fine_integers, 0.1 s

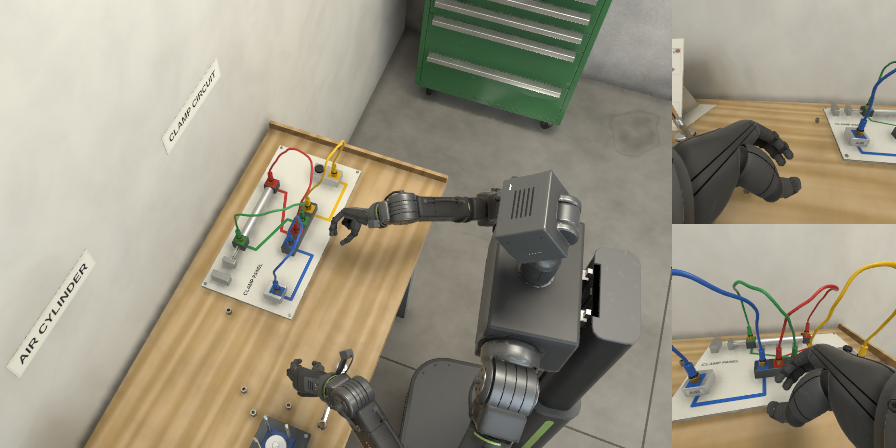R 482 -188 110, 39 50 -77, 79 -61 1, 23, tips 12 22 104, 20 57 106, 5 57 105, -8 34 55, -18 33 50. L 478 159 111, 17 -61 -78, -96 -28 0, 22, tips 13 -22 105, 20 -56 105, 5 -57 105, -8 -34 56, -18 -33 50. Base. Camera 276 658 1600, 13 -51 -85, -97 -23 -1
48245,-18839,10975,-24312,-11991,-8761,2268,1249,2160,10436,2011,5704,10561,493,5671,10536,-838,3403,5528,-1790,3273,5013,47816,15905,11053,21024,-15797,7453,2196,1259,-2194,10463,2012,-5626,10548,526,-5675,10540,-801,-3410,5563,-1816,-3274,4962,0,0,0

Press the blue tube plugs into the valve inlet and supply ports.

44872,-22073,10987,-23688,-13883,-7410,2273,1259,2092,10499,1983,5771,10533,495,5669,10539,-843,3426,5532,-1737,3278,4951,44788,21228,10926,22472,-15225,6935,2191,1250,-2145,10464,2033,-5648,10603,479,-5672,10528,-802,-3413,5576,-1800,-3325,4895,-16,-10,0
